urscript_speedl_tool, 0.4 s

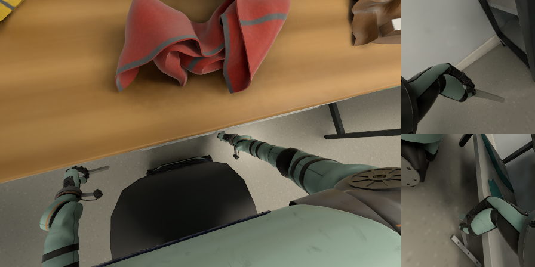R 250 902 57, 18 98 6, -89 14 43, 3, tips 13 28 104, 13 51 105, 5 38 53. L -360 675 -102, 0 100 0, 54 0 -84, 2, tips 13 -33 103, 17 -45 104, 3 -51 106. Base. Head -15 55. Camera 1010, 13 99 9, 99 -13 0

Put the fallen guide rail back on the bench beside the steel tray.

speedl(in_tool([0.000, -0.005, -0.001, 0.05, 0.03, 0.33]), a=5) # right
rq_move(255) # right
set_thumb([0.000, 0.000, 0.000]) # right
set_index([0.000, 0.000, 0.000]) # right
set_middle([0.000, 0.000, 0.000]) # right
speedl(in_tool([0.000, 0.000, 0.000, 0.00, 0.00, 0.00]), a=5) # left
rq_move(255) # left
set_thumb([0.000, 0.000, 0.000]) # left
set_index([0.000, 0.000, 0.000]) # left
set_middle([0.000, 0.000, 0.000]) # left
set_base([0.000, 0.000, 0.000])
set_head([0.00, 0.00])
